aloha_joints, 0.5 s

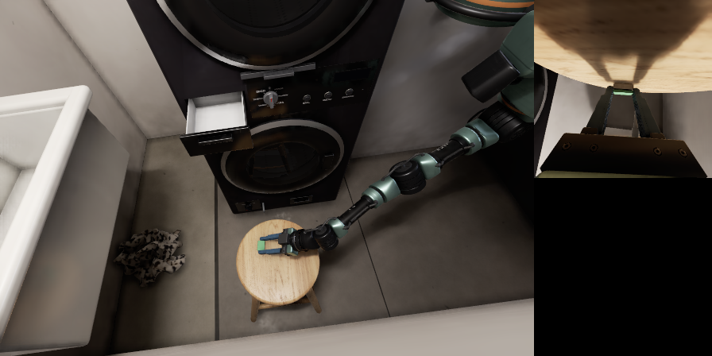R joints -12 67 -52 22 -2 -47 65, 794 165 470, 80 -18 -57, 22 98 0, 36. Torso joints 152. Camera 738 425 1338, 1 -52 -85, -99 11 -8
[-0.213, 1.172, -0.900, 0.386, -0.037, -0.815, 1.142, 0.44, 0.152]

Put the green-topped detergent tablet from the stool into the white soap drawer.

[-0.208, 1.175, -0.914, 0.393, -0.024, -0.820, 1.142, 0.38, 0.200]
